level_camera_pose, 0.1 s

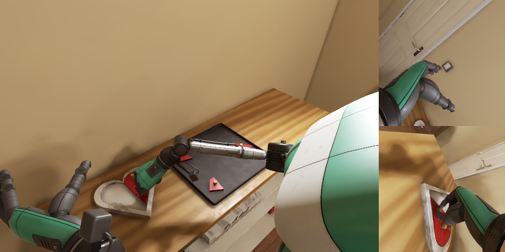R -138 706 566, -32 92 24, -69 -5 -73, 1, tips 15 35 124, 16 59 126, 6 44 65, -10 41 58, -22 41 52. L -223 309 281, -29 -3 96, 96 4 29, 96, tips 15 12 123, 21 -106 124, 4 -106 125, -13 -107 122, -28 -104 102. Base. Camera 748, 2 60 80, 100 -3 0
R466676391468592524431495427001t500500500i500500500m500500500r500500500l500500500 L444577320471497596596504529096t500500500i500500500m500500500r500500500l500500500 B500500500

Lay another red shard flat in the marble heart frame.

R465676392468592524431495427000t500508498i501491497l501499500
